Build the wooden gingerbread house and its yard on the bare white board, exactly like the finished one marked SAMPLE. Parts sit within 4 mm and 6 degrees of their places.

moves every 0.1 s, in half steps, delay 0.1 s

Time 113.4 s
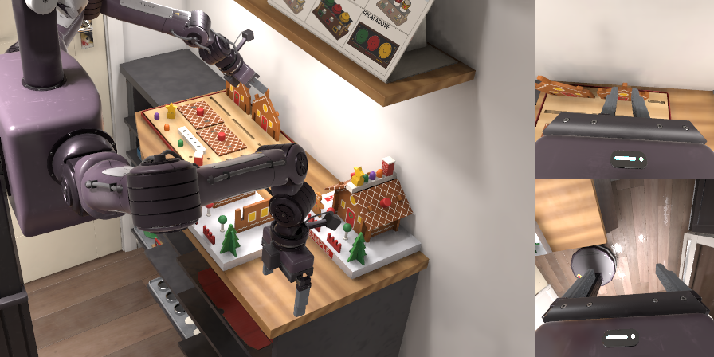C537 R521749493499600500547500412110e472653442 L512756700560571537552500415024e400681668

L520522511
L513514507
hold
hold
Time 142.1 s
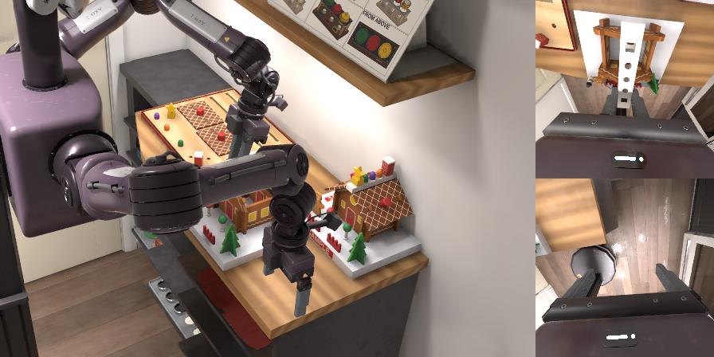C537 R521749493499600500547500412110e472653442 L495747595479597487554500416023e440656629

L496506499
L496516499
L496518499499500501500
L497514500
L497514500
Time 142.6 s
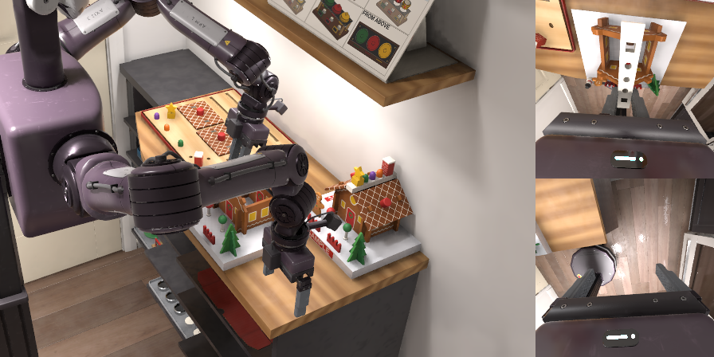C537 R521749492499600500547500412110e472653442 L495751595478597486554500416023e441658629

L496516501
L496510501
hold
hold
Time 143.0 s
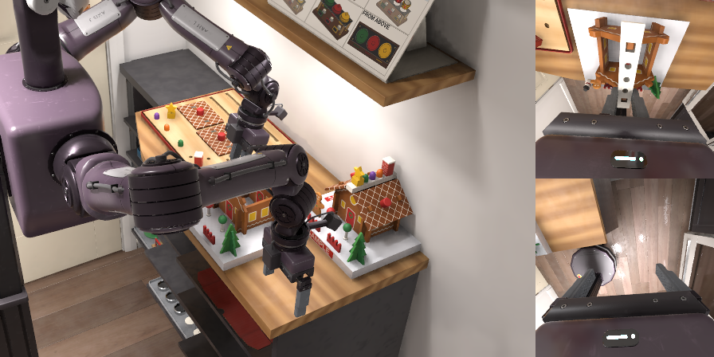C537 R521749492499600500547500412110e472653442 L495753595478597486554500416023e441659629

L496508501
L496518501
L496518501
L497512500
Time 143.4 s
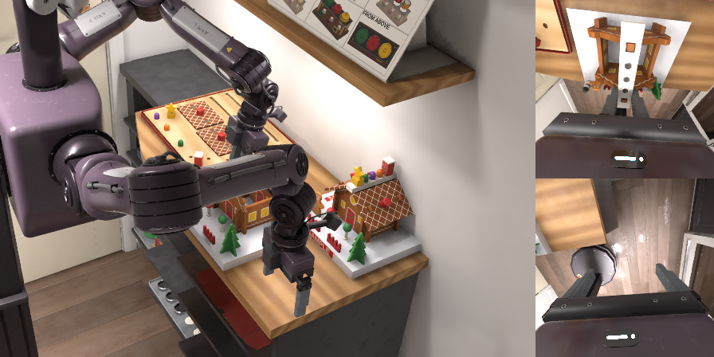C537 R521749492499600500547500412110e472653442 L495756595478597486554500416023e442661630

L497506500
hold
hold
hold
L497500500500502500511
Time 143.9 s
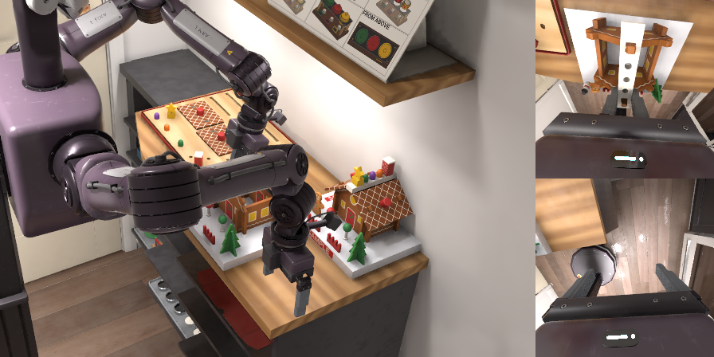C537 R521749492499600500547500412110e472653442 L495757595478597486554500416023e442661630

hold
L496500501500500500500
hold
L497500500
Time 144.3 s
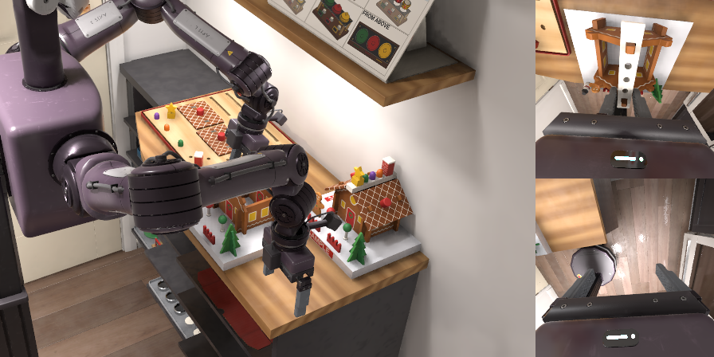C537 R521749492499600500547500412110e472653442 L495757595478597486553500416034e442661630

hold
L496494501
L494478503
L494460508501500496500
L491454534506500489500
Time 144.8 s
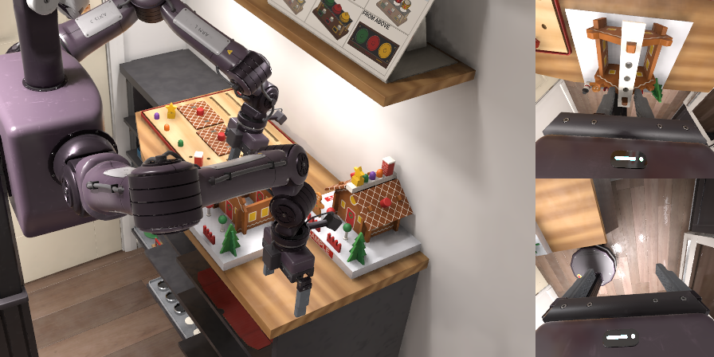C537 R521749492499600500547500412110e472653442 L495754595478597486553500415034e441659630

L487462561511500483500
L485492568513500479500
L487524564513500479500
L488544554510500484500
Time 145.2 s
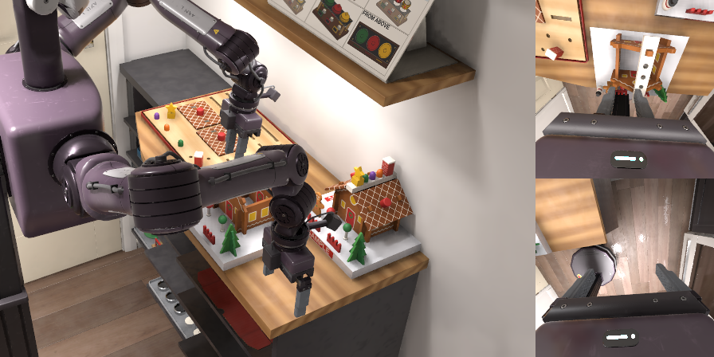C537 R521749493499600500547500412110e472653442 L493750607492600494553500416034e431655640

L491548542509500489500
L493538530504500493500
L493522518501496496500
L493510510501484499500
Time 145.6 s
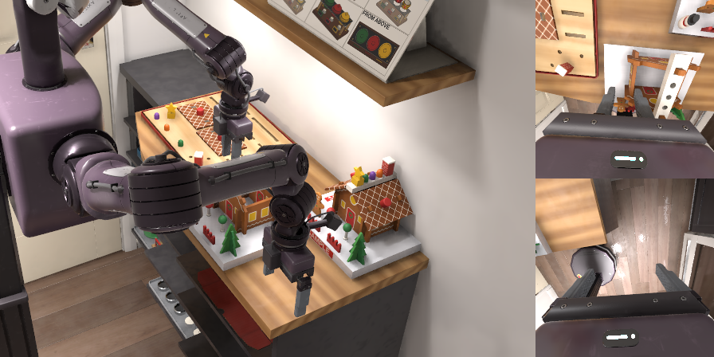C537 R521749492499600500547500412110e472653442 L491759616499600499554500416034e429659645

L496502504501466499500e504506501
L497500500500442500500
L497500500500422500500
L499500501500414500500
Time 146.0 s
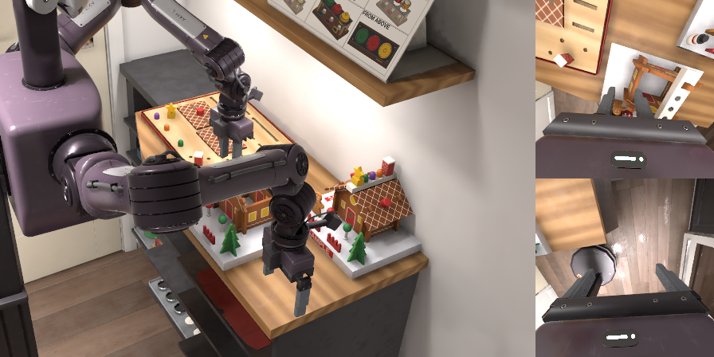C537 R521749492499600500547500412110e472653442 L491760616500600500579500439034e429661647

L499498501500412500500e503518506
L496498501500414500500
L497496500500414500500
L497498500500412500500
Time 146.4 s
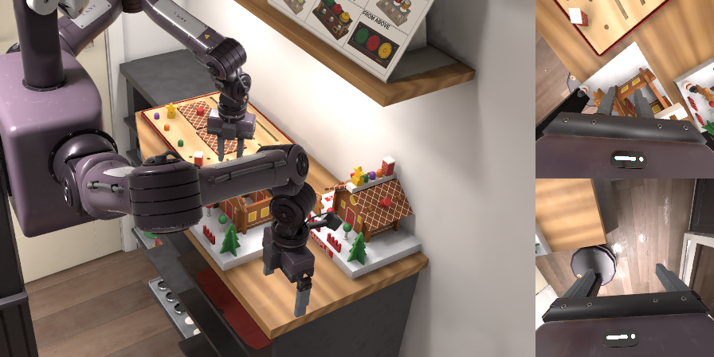C537 R521749493499600500547500412110e472653442 L491760617500600500600500501034e428666649

L496500501500414500500e506514503
L496500501500422500500e506496494
L497500500500430500500
L496498499500446500500
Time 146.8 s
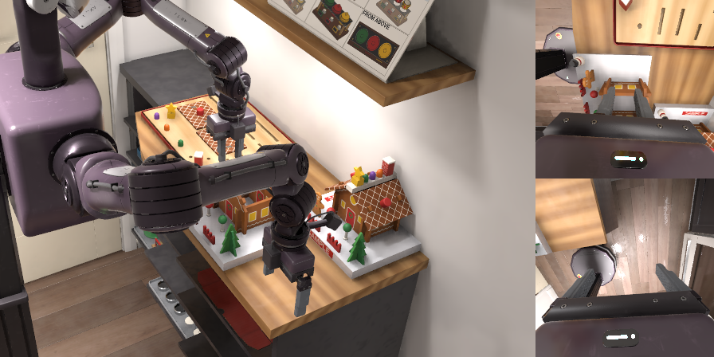C537 R521749493499600500547500412110e472653442 L491760617500600500581500559034e428667650

L497498500500464500500e506506497
L499498501500482500500
hold
hold
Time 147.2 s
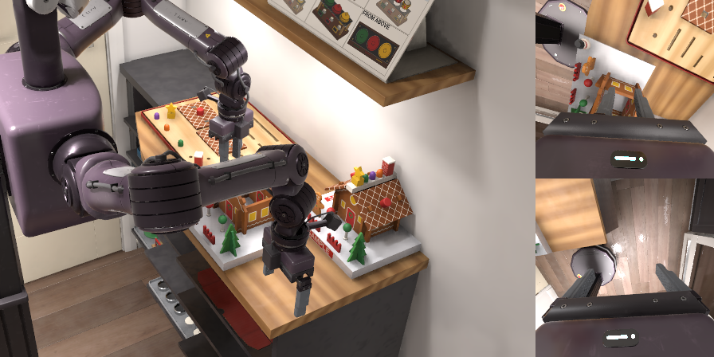C537 R521749493499600500547500412110e472653442 L491760617500600500564500577034e429667650

L491506517500496497500
L489510534499488493500
L488512545499480487500
L490514549499472484500
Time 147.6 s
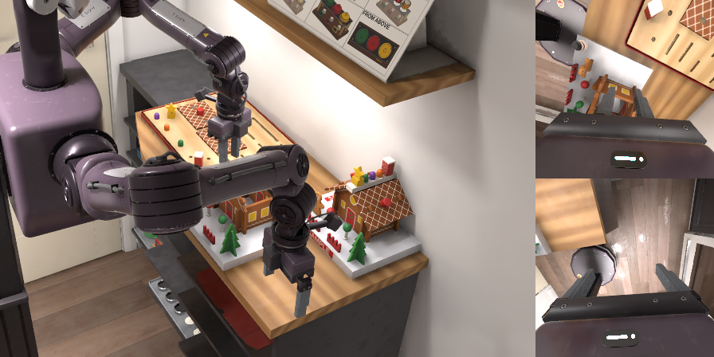C537 R521749492499600500547500412110e472653442 L490761621504600499559498580034e423669655

L488516551499470482500
L490514549499468482500e450514532
L488512548499468482500
L490512549500468480500
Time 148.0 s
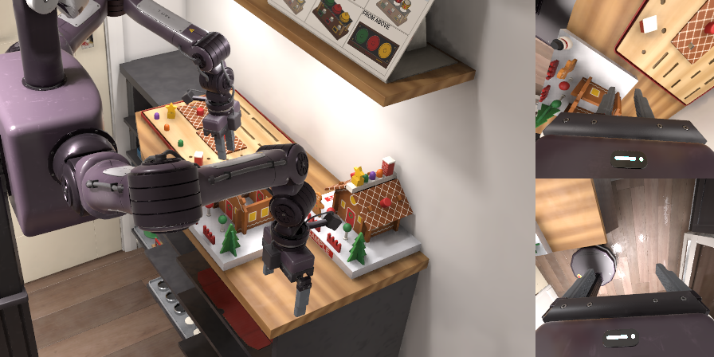C537 R521749493499600500547500412110e472653442 L488765632517599501538493592034e411673662

L490514549500468480500
L490514549499468482500
L488514551499468482500
L488512551499470482500
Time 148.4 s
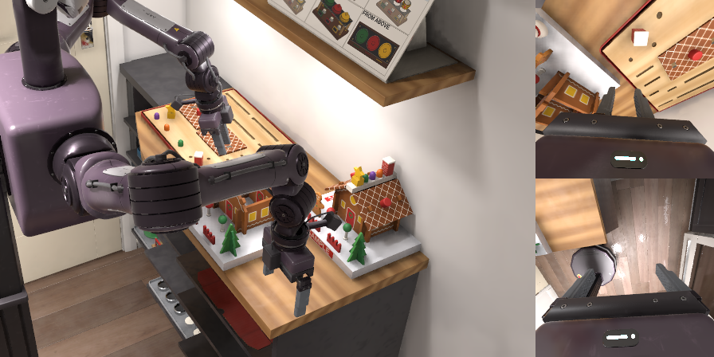C537 R521749493499600500547500412110e472653442 L487768643530595506513490599034e400678667

L488514551499470482500
L488514551499468482500e456518510
L488512551499468482500e459514507
L490510549500468480500e460518505
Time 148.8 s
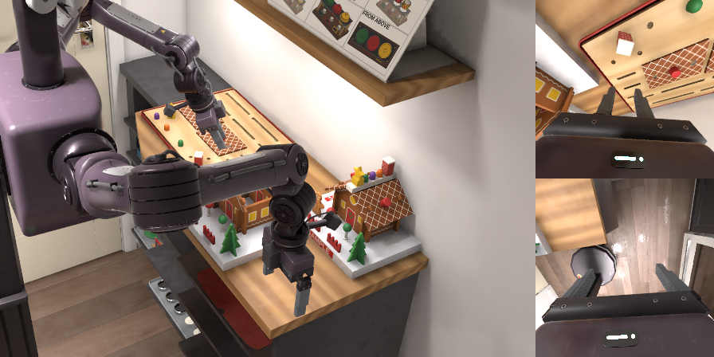C537 R521749493499600500547500412110e472653442 L485771655541590514488491599034e389682670

L488512551500468480500e462520504
L488512551499468482500e465516501
L487512552499468482500
L487512552499470482500
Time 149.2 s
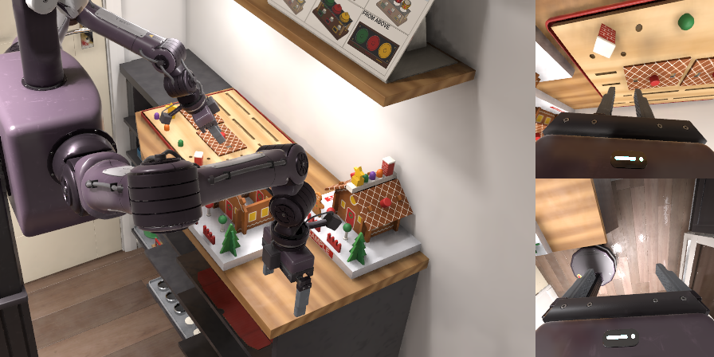C537 R521749493499600500547500412110e472653442 L482774666548584524463495593034e381686671

L487514552499476484500
L486514551500482489500
L487512541501490493500
L491508531
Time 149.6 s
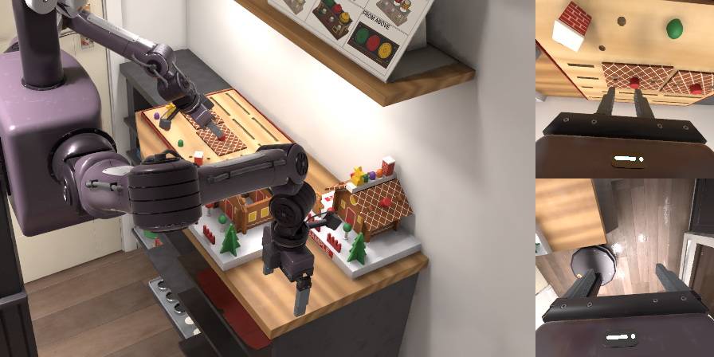C537 R521749493499600500547500412110e472653442 L480778678552579532447500585034e376689670

L494504517
L497500506500500500500
L497498500
hold
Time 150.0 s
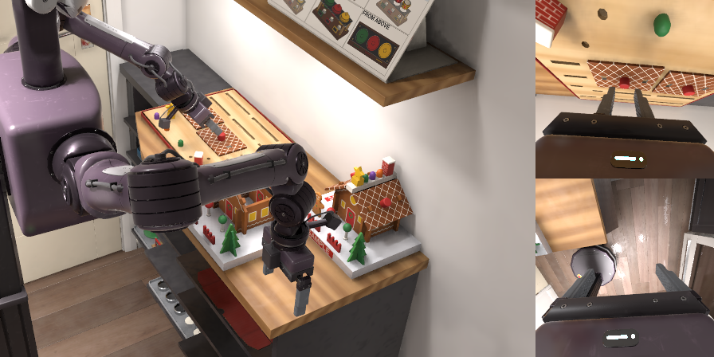C537 R521749493499600500547500412110e472653442 L479779681552579533447500585034e375690670

hold
L499498499
L500498497
L501498496
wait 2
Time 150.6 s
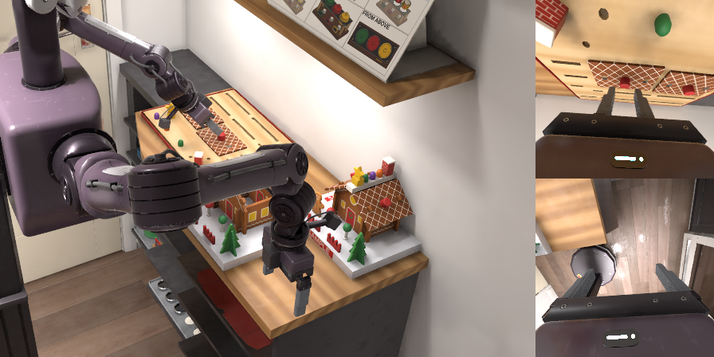C537 R521749493499600500547500412110e472653442 L479778681552579533447500585034e375690670

hold
L504508504
L513520510
L515526513e534500500
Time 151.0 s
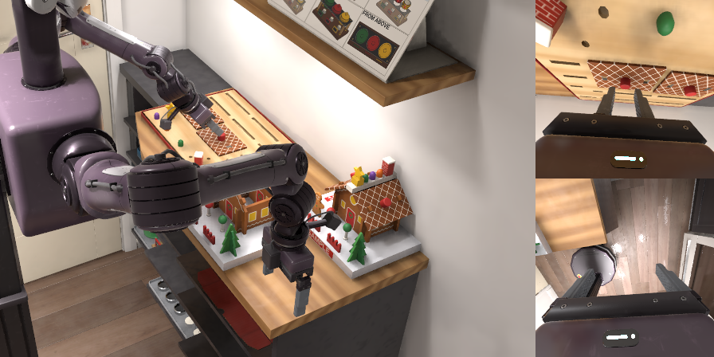C537 R521749493499600500547500412110e472653442 L481781682552579533447500585034e377690670

L517526511
L514520509
L507516504
L503506503
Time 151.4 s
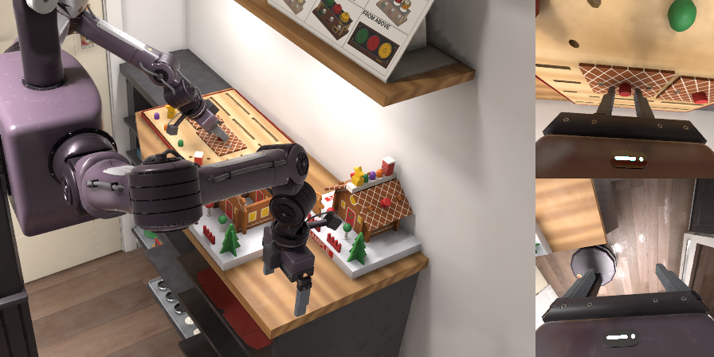C537 R521749493499600500547500412110e472653442 L484786684552579533447500585034e383691671

hold
hold
L499498499500500500466
hold
hold
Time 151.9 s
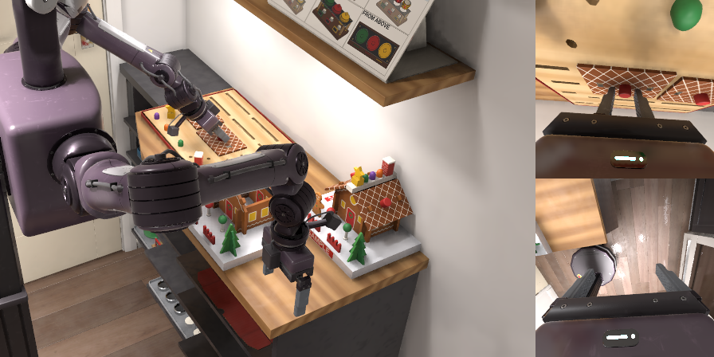C537 R521749493499600500547500412110e472653442 L484786684552579533447500585034e383691671

hold
hold
hold
L497496500
L497488500
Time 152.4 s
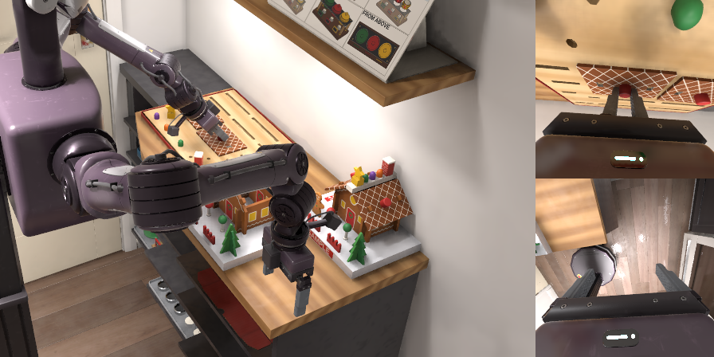C537 R521749493499600500547500412110e472653442 L484786684552579533447500585020e383691671

L499476496
L504468482500502500500
L509464463500506503500
L516458445501516507500
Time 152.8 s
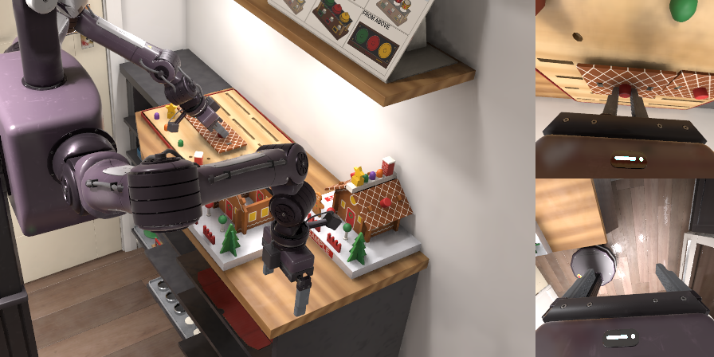C537 R521749493499600500547500412110e472653442 L485781681552579532448500585020e382689671

L520452435504526513500e528474497
L520448432504530516500e535466496
L519448431503532517500
L516450431503532517500
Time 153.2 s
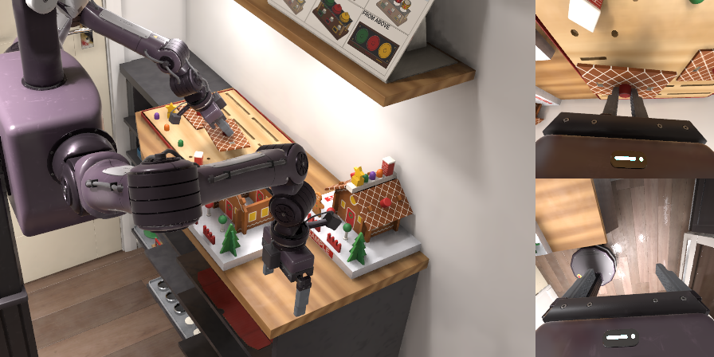C537 R521749493499600500547500412110e472653442 L490771667550583524466494594020e388683670

L517448432504532516500
L516448431504534516500
L517448429504534516500e550462485
L517448432504534516500e555458479
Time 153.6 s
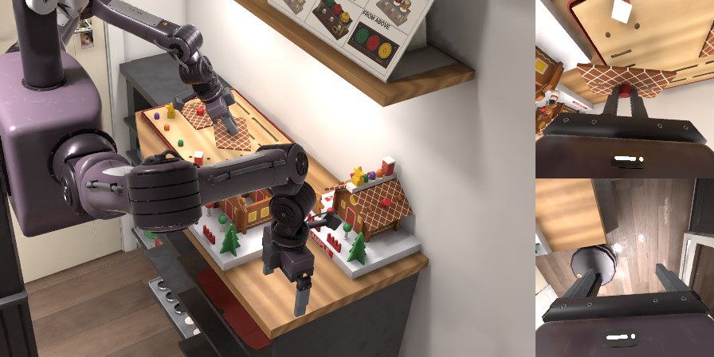C537 R521749493499600500547500412110e472653442 L494759652544588514492488599020e397676668

L517450432503534517500e555462476
L516450431501532516500e552464473
L516452434503532514500e554464469
L516454434504532516500
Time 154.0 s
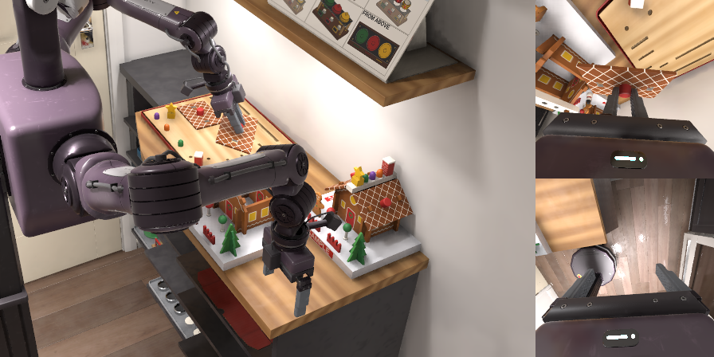C537 R521749493499600500547500412110e472653442 L498748637536593506519486597020e408668662

L516456434504532516500
L515466432503534514500
L514474435501534516500
L513482436503532517500e558476448
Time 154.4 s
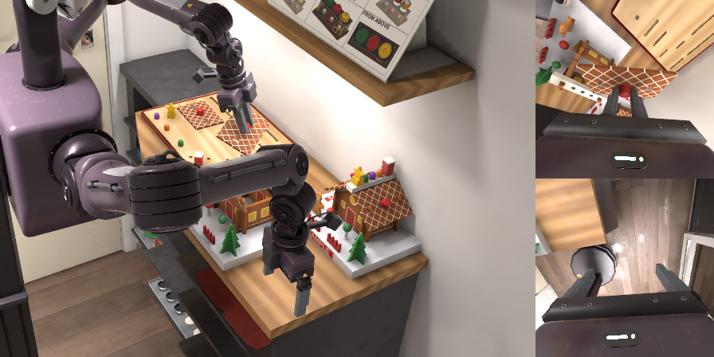C537 R521749492499600500547500412110e472653442 L502740622525597501545488589020e420662653

L514488435504532516500e557468438
L514494435503534514500e553466431
L514500435503534514500e553476428
L513514436503532514500e557496430
